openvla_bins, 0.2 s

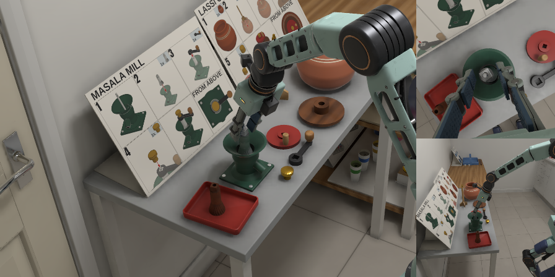R 87 -25 1673, -17 52 83, 79 -43 43, 40. Camera 1202, -9 -77 -64

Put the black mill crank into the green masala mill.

134 107 113 128 138 135 82
